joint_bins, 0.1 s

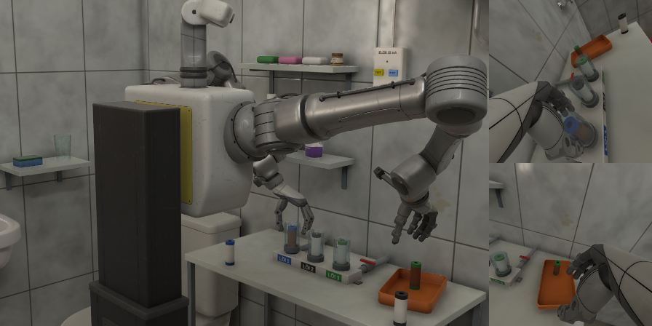R joints 79 104 -105 130 -135 22 -93, 454 -343 997, 7 38 -92, 99 -11 3, 58, tips 13 14 134, 25 88 135, 6 88 135, -11 88 132. L joints 99 46 -127 104 -142 9 -111, 553 113 890, 0 1 -100, -56 83 1, 57, tips 13 -14 134, 25 -87 136, 6 -87 136, -11 -87 132. Torso joints 786. Base. Camera -857 -1099 1458, 69 70 -19, 71 -70 1

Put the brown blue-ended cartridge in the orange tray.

128 128 128 129 128 129 129 143 128 128 128 128 128 128 128 128 128 128 128 128 128 128 127 127 126 124 125 140 128 128 128 128 128 128 128 128 128 128 128 128 128 128 128 128
